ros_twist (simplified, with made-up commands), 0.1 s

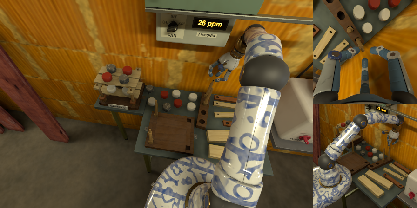R 647 44 1003, 0 26 -97, 87 47 13, 30, tips 0 -23 146, 20 11 146, -20 11 147. Base. Head 18 55. Camera 9 173 1556, 55 17 -82, 30 -95 0

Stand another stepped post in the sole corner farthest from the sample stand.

twist: {linear: {x: -0.002, y: 0.010, z: -0.121}, angular: {x: 0.00, y: 0.00, z: 0.00}}
gripper: {position: 0.020}
thumb: {thumb_x: 0.000, thumb_y: 0.000, thumb_z: 0.000}
index: {index_x: 0.000, index_y: 0.000, index_z: 0.000}
middle: {middle_x: 0.000, middle_y: 0.000, middle_z: 0.000}
cmd_vel: {linear: {x: 0.000, y: 0.000}, angular: {z: 0.00}}
head: {pan: 0.00, tilt: 0.00}
